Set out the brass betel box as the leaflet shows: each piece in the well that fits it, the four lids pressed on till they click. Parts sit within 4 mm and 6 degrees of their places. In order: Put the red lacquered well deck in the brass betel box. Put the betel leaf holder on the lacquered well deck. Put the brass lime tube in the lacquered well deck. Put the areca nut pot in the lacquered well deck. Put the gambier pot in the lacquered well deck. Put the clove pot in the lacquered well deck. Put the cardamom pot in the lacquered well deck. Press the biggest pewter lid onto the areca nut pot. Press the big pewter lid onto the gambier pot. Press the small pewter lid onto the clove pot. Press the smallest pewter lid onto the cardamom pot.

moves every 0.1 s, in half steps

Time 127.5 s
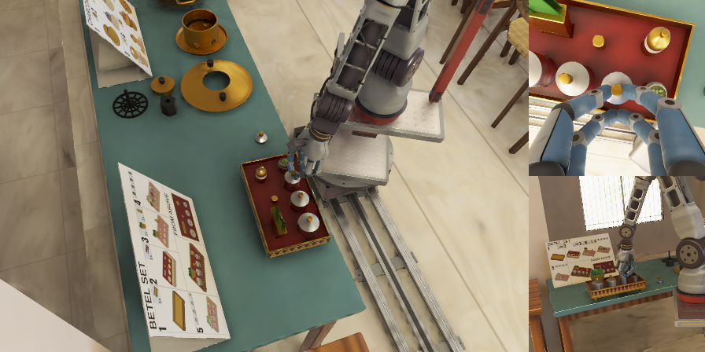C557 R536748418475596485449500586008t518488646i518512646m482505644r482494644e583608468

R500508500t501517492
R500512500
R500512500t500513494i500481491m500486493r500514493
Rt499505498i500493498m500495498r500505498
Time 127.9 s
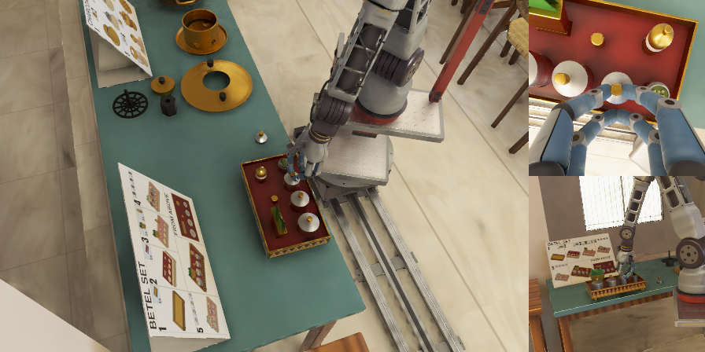C557 R536750418475596485449500586008t519488646i518512646m482505644r482494644e582609466

Rt499500500i500501500m500501500r500499500
Rt500499500
hold
Rt500499500i500500499m500501500r500500499
Rt500497500i500502500m500502500r500498500
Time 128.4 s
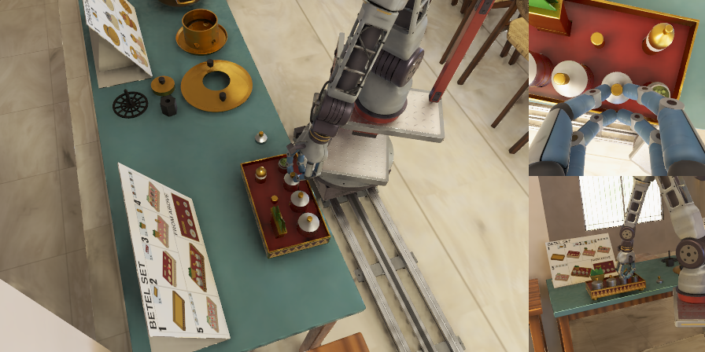C557 R536750418475596485449500586013t518486646i518515646m482507644r482492644e582609466

Rt500493500i500506500m500509501r500492501
Rt500494500i500506500m500510501r500490502
Rt500497500i500504500m500510502r500491502
Ri500501500
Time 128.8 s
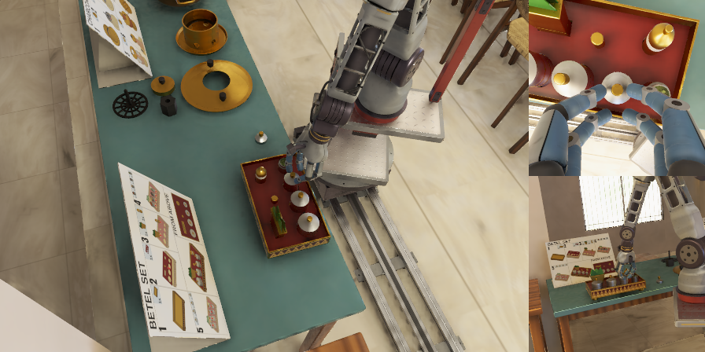C557 R536750418475596485449500586025t518480646i518520646m482516645r482484645e582609466

Rm500504501r500497501
Rr500498501
hold
hold
R500490500r500499500
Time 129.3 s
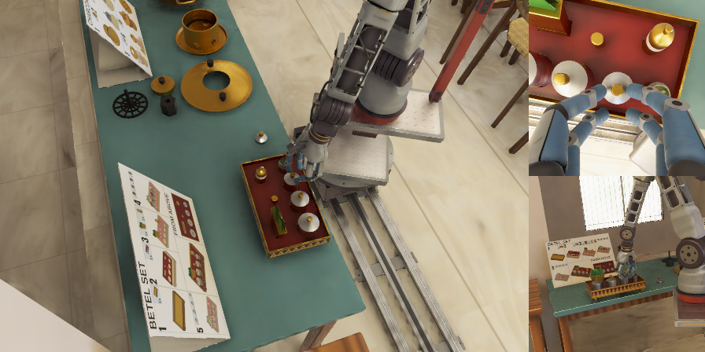C557 R536750418475596485449500586024t518480646i518520646m482520646r482481647e582609466

R499478504t500498500i500502501m500502500r500497500
R488468524500496500500t500494500i500506501m500506500r500494500
R476470549502492500500t500493500i500507500m500507500r500493500
R464480575502488498500i500505500
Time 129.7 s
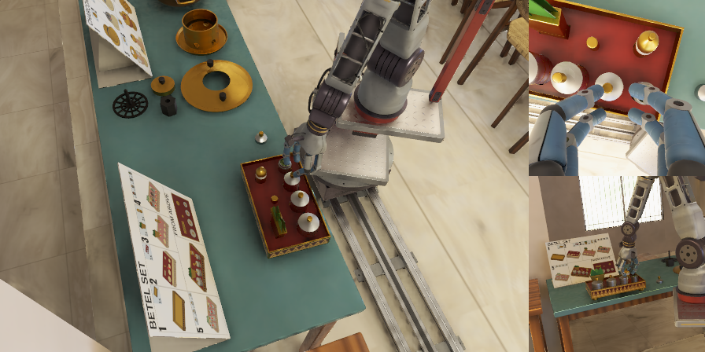C557 R533745423476596485447500585033t518475646i518524647m482524646r482476647e585607473

R456494590502484498500
R451500599502482498500
R451500599502482500500
R452500603504482499500
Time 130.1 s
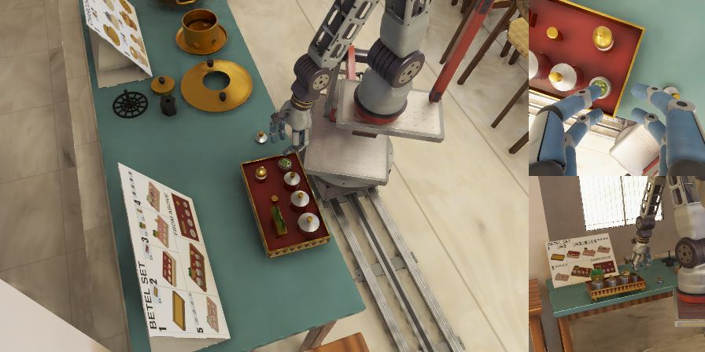C557 R524744442479596482438501578038t518473646i518527647m482527646r482473647e583606481

R450502605504482499500
R450510603504482497500
R453522599504482497500
R464542577504486499500
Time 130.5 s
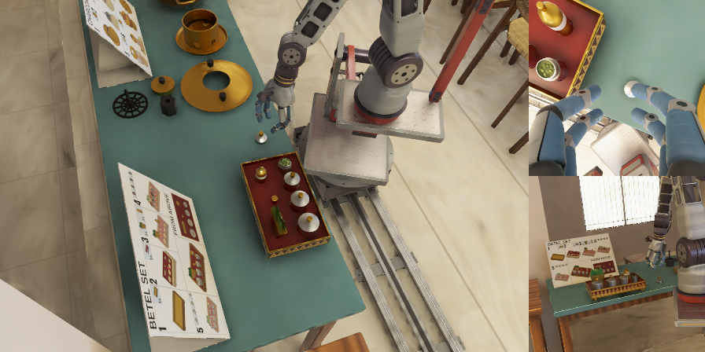C557 R514746463483597481429501570038t518473646i518527647m482527646r482473647e576607488

R476562551504490499500
R490560524
R495544509
R500522500
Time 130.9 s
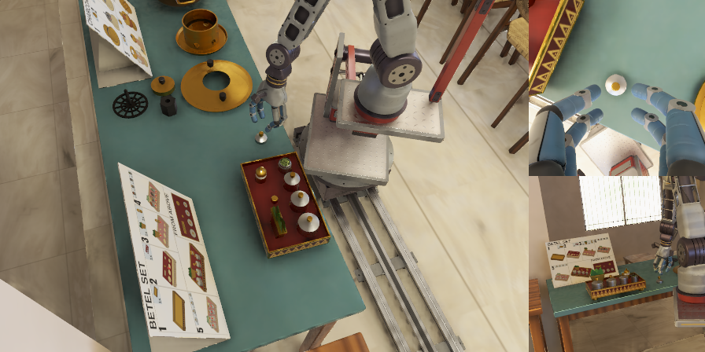C557 R511755469484597482426501567038t518473646i518527647m482527646r482473647e563611488

hold
R502500500
hold
Rt500501500i500499500r500501500
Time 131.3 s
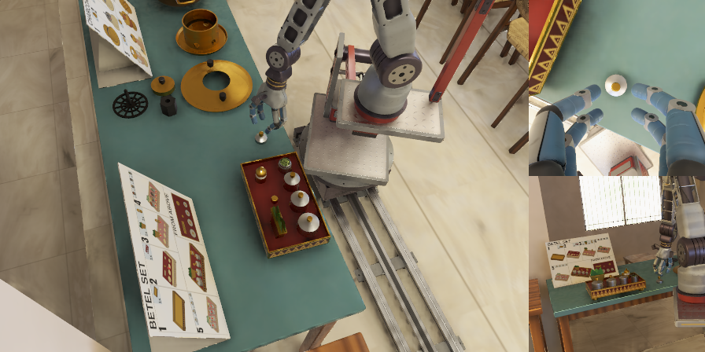C557 R511757469484597482426500567038t518473646i518527647m482527646r482473647e562612488

R500508500t500504500i500496500m500496500r500505500
R502518500t500505500i500495500
R502532500t500505500m500496500r500505500
R502542500t500501500
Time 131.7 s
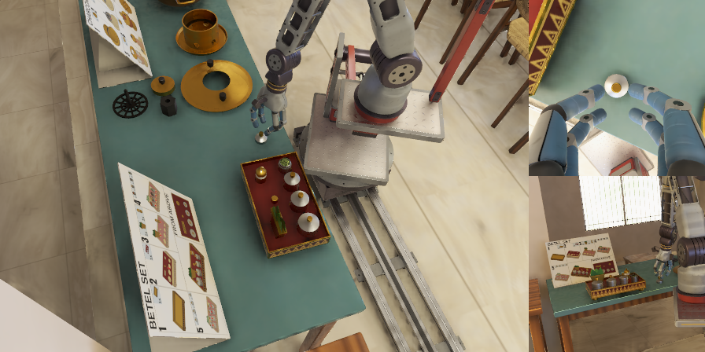C557 R511762469484597482426500567028t518478646i518522646m482523646r482478647e559613487

R500540500t500507498i500489497m500489497r500512496
R502530502t500501500i500499500m500499500r500501500
R500516502t500503499i500496499m500496499r500505499
Rt500497502i500504502m500503502r500495502
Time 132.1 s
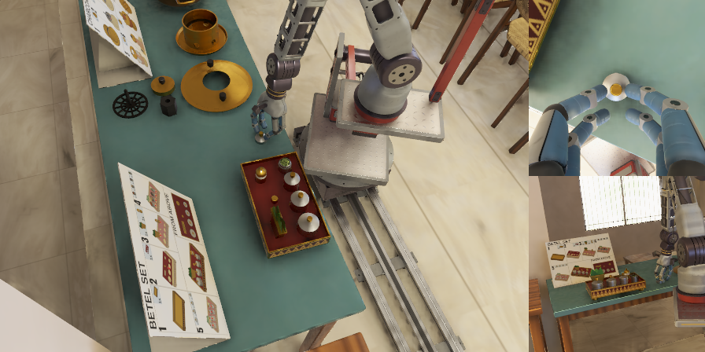C557 R511767469484597482426500567021t518481646i518518646m482519645r482483646e552617486

Rt500498501i500503501
Rt500499501i500501501r500499501
Rt500504500i500496500m500497500r500504500
Rt500506500i500495500m500495500r500505500
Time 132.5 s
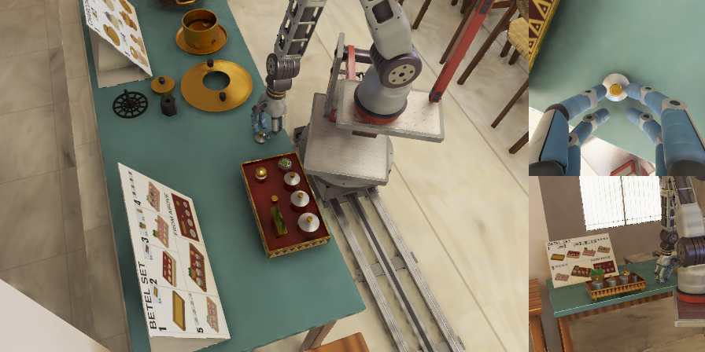C557 R511767469484597482426500567021t518481647i518518647m482519647r482483647e552617486

Ri500495500m500495500r500505500
Rt500505500i500495500m500495500r500505500
Rt500505500i500495500m500495500r500505500
Rt500503499i500496499m500496499r500503499
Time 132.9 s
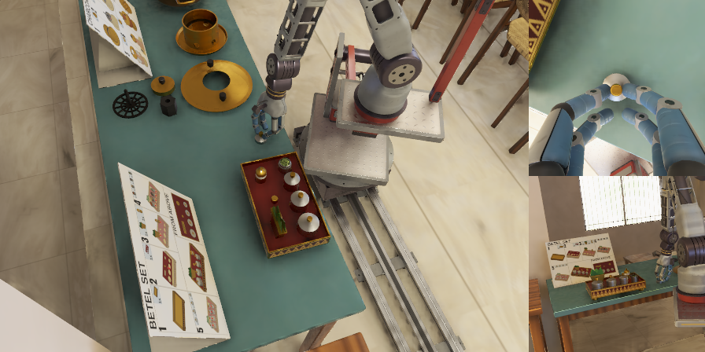C557 R511767469484597482426500567012t518486647i518514647m482513647r482488647e552617486

Rt500513494i500482491m500483492r500517492
Rt500521489i500470483m500472484r500528484
Rm500476486r500524486
Ri500472485m500480489r500520489
Ri500473486m500481490r500519490
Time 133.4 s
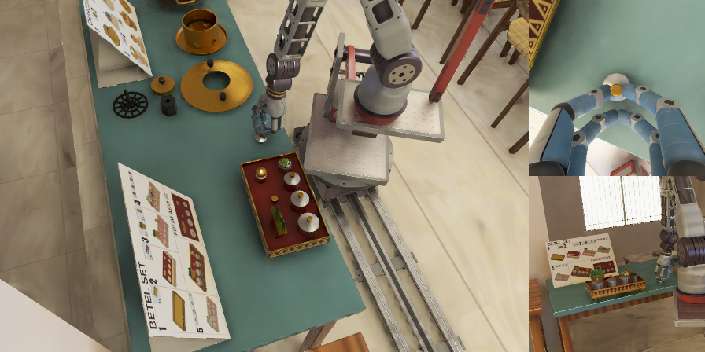C557 R511767469484597482426500567008t518488646i518512646m482506643r482496643e552617486

Rt500519491
Rt501518491i500474487m500482491r500518490
R500492498
R502480498t500517492i500475488m500483491r500517491
R507458493498502500500
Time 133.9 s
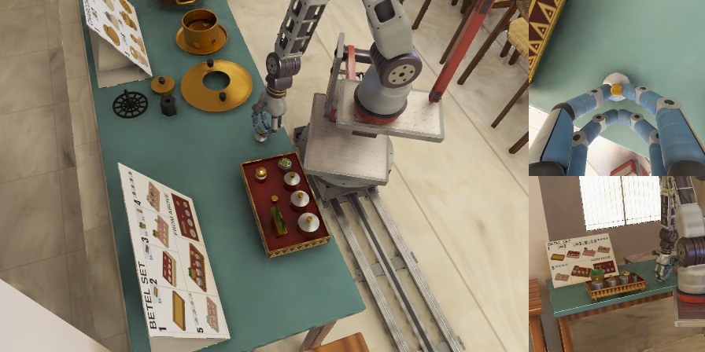C557 R511765469484597482426500567008t518488646i518512646m482506643r482496643e554616486

R512442484498508500500r500516491
R520432474500514500500i500476488m500484492
R527434465500520500500
R532436460500524500500t500516493i500477489m500485492r500515492
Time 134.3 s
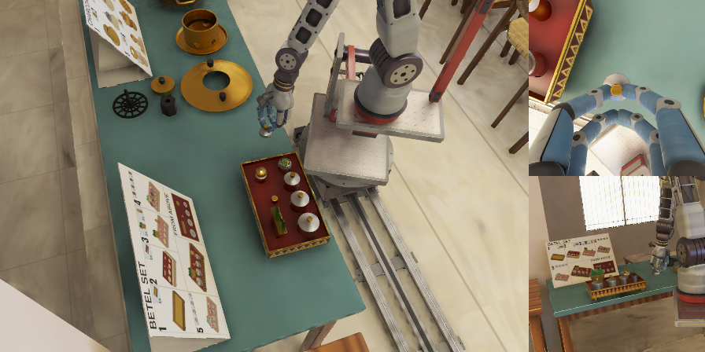C557 R516751463482597483433500575008t518488646i518512646m482506644r482496643e570609486

R537448453500526500500
R540460449500530500500
R544474444500532500500
R543486442500534498500t501515493i500478490m500486493r500514493
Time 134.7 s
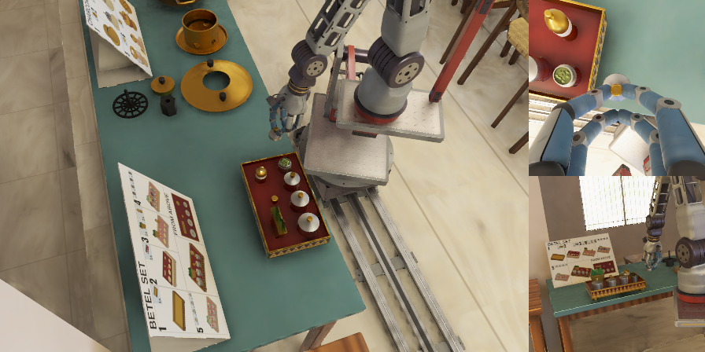C557 R524744453478597488450499587008t518488646i518512646m482506644r482496644e584605485

R545494440498534498500
R547498438498534498500
R549498437498534500500
R547500438498536500500t500514493i500479490r500513493
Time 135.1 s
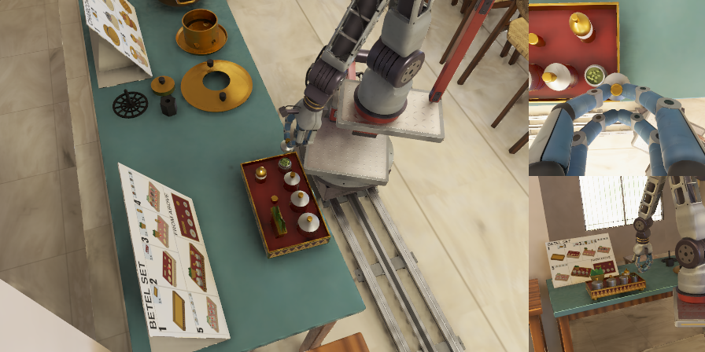C557 R534743441476597493472499596009t519488646i518512646m482506644r482495644e589605482

R545502440498536498500m500487493
R535502454500528498500m500487494
R523502470500518498500
R512500486t500515493i500478489m500486493r500514492
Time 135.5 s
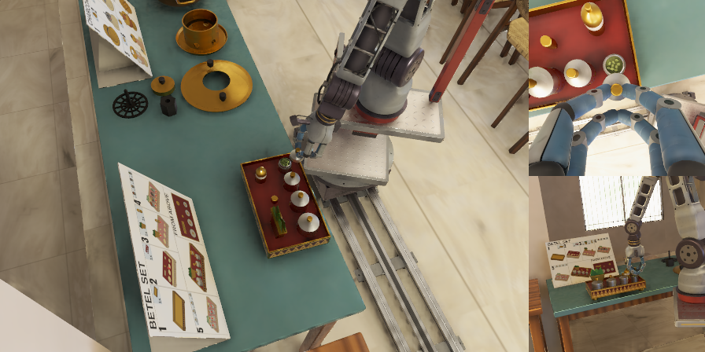C557 R540743433476597498489500599009t519488646i518512646m482506644r482495644e590605477

hold
hold
hold
R490500500
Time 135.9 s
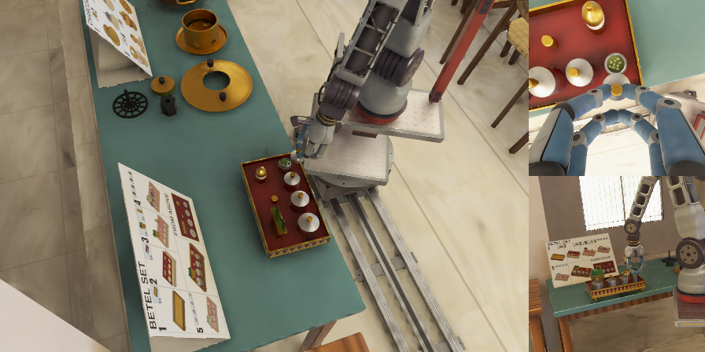C557 R540743432476597497489500599009t519488646i518512646m482506644r482496643e590605477

R479502497
R463508496
R457512495
R465520496
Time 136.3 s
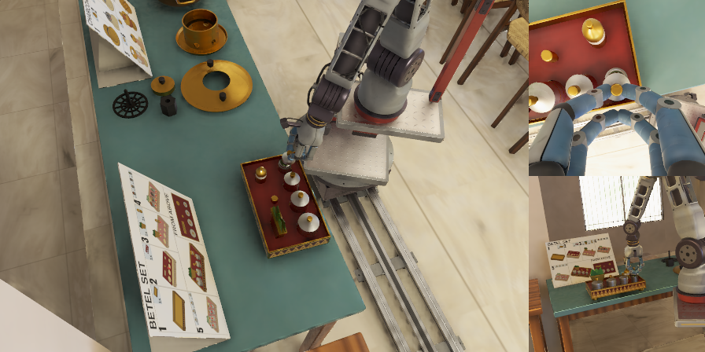C557 R533745431476597497489500599009t519488646i518512646m482506644r482496643e585606474

R483526497
R496526499
R500520500i501477489
R500510500
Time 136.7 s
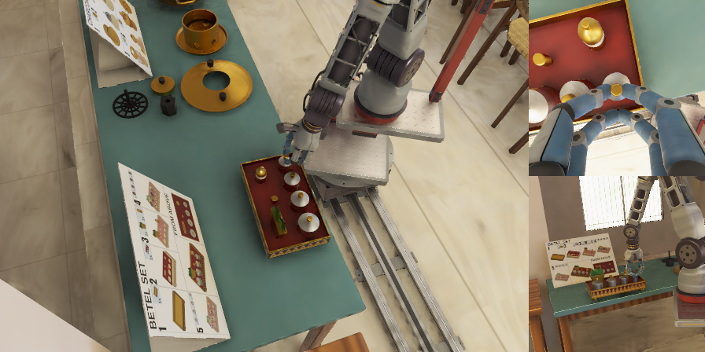C557 R532750431476597497489500599009t519488646i518512646m482506644r482496643e581608470

Ri501477489
Rt499515493i501477489
Ri501477489
Ri501477489
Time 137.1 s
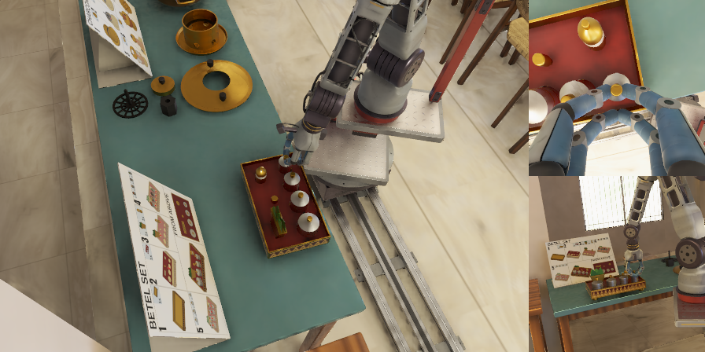C557 R532750431476597497489500599009t518488646i518512646m482506644r482496643e581608469

R500506500t500515493i501477489
R500510500i501477489
R500514502i501478489
R500516500500500500500i501477489m500485492r500515492
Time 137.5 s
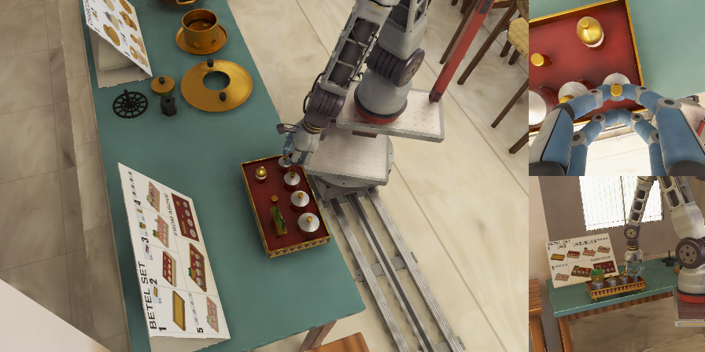C557 R532750431475597497489500599008t518488646i518512646m482506644r482496643e580609469

R502514500t500516493i501477489
R502514500t500517492i500475488m500483491r500516491
Rt500518491m500482490r500518490
Ri500474487
R500512500m500481490
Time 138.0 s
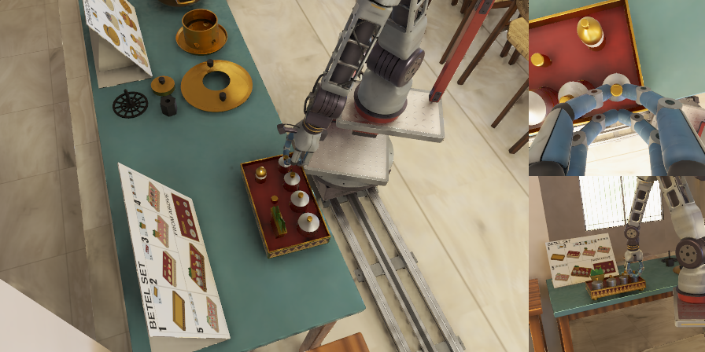C557 R532751431474597497489500599008t518488646i518512645m482506644r482496643e580609469

R500504500t500519491i500473486r500519489
R502496502
R502486502
R500480500
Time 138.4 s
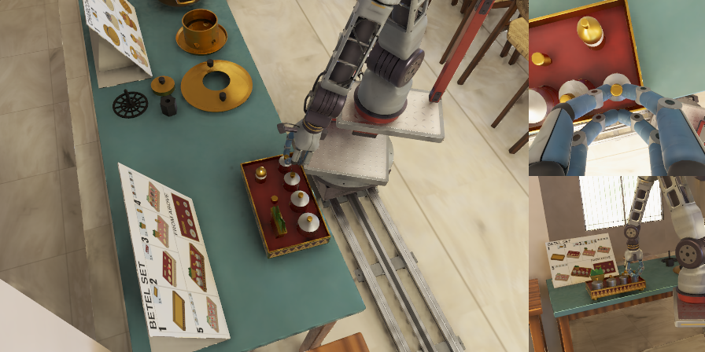C557 R532749431475597497489500599008t518488646i518512645m482506643r482496643e581608470

hold
R500494500
hold
Rt500518491i500474487m500482490r500518490
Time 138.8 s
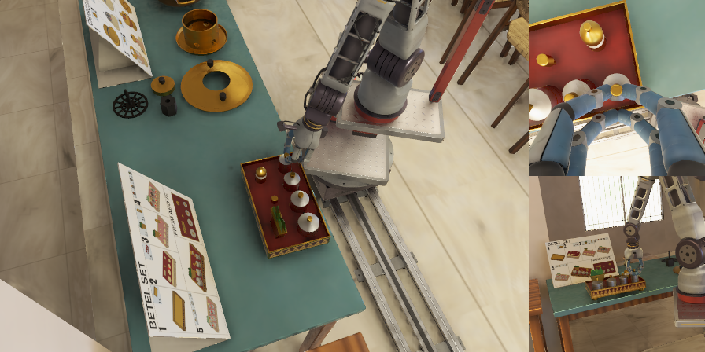C557 R532748431476597497489500599008t518488646i518512645m482506643r482496643e582608471

hold
R500502500
R500506500
R500510500
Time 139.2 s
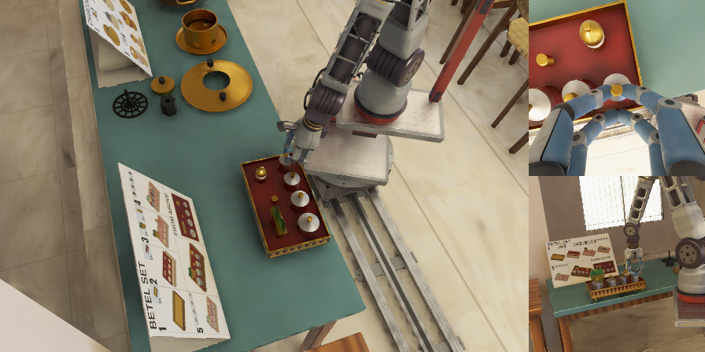C557 R532748431476597497489500599008t518488646i518512646m482506643r482496643e582608471

R500512500
R500510500t500509497i500486495m500491496r500509496
Rt501500500i500499500m500499500r500501500
Rt500499500i500501500m500501500r500499500
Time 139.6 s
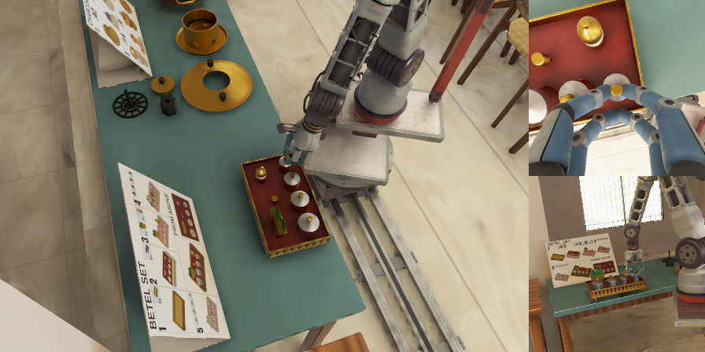C557 R532750431476597497489500599010t518487646i518513646m482507644r482495644e581608469

hold
Rt500500499i500500499m500500499r500500499
Rt500499499i500501499m500501499r500499499
Rt500495499i500504499m500505500r500495500
Rt500493500i500507500m500508502r500490502
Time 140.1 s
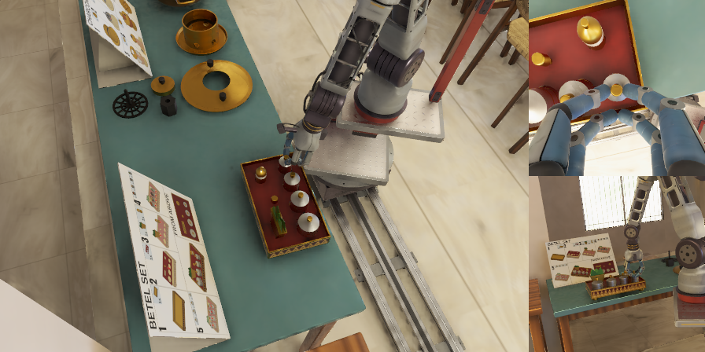C557 R532750431476597497489500599015t518485646i518516645m482509643r482493643e581608469

Rt500495501i500505501m500509503r500489503
Rt500498501i500502501m500507502r500491502
Rm500505501
hold
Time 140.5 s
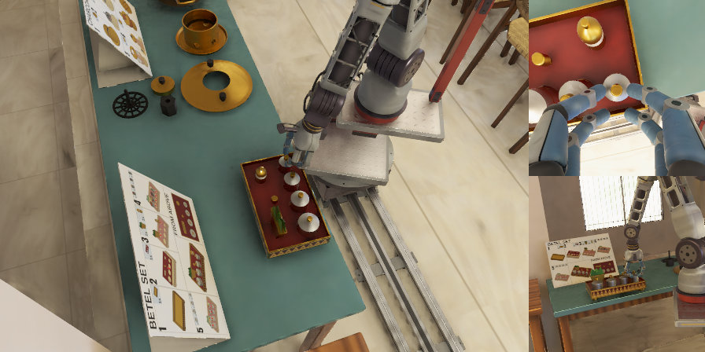C557 R532750431476597497489500599025t518480646i518520646m482517646r482482646e581608469

hold
R500490500
R500476500
R502452500r500499500
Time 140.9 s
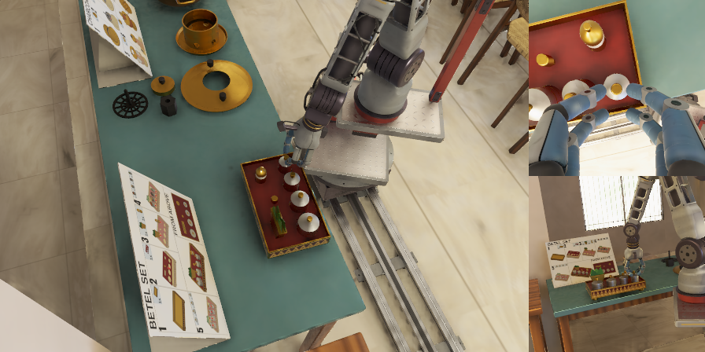C557 R532747431476597497489500599024t518480647i518520646m482520646r482481646e582608471

R508434501t500498500i500502500m500503500r500497500
R523420502t500495500i500506500m500506500r500494500
R535418504t500491500i500509500m500509500r500491500
R541422505t500490500i500511500m500511500r500489500
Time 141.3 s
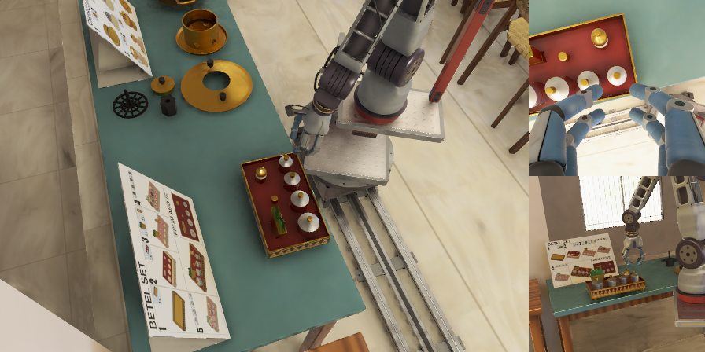C557 R537731432475597497489500599037t518473647i518526646m482526646r482474646e594604483

R541432503t500489500i500512500m500512500r500488500
R533450503t500490500i500510500m500510500r500490500
R521470503t500494500i500507500
R508486501
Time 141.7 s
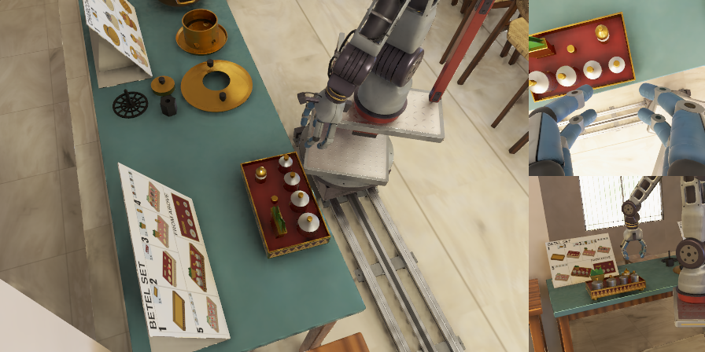C557 R543722433475597497489500599057t518463647i518536646m482536646r482464646e603603494

R502496500
hold
hold
hold
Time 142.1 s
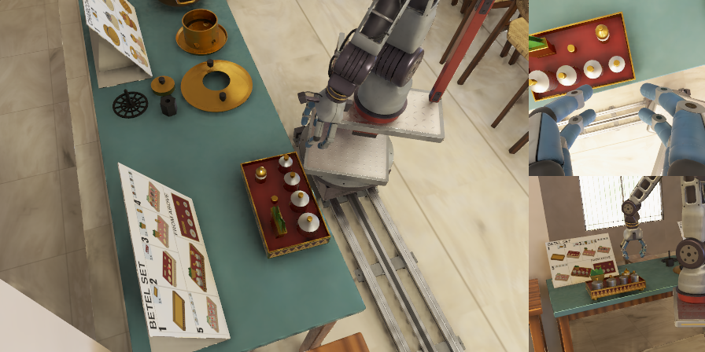C557 R543721433476597497489500599059t518463647i518538646m482537646r482463646e604603494

hold
hold
hold
hold
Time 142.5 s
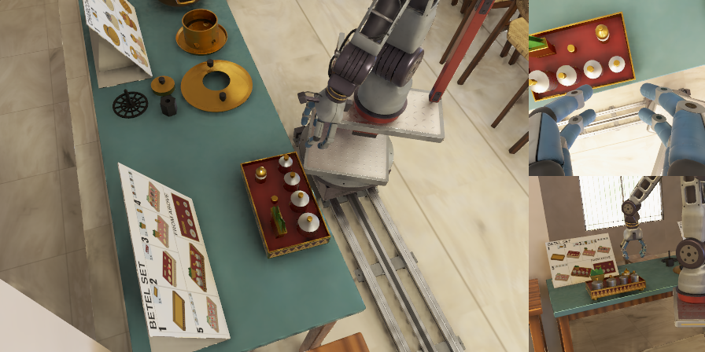C557 R543721433476597497489500599059t518463647i518538646m482537646r482463646e604603494

done
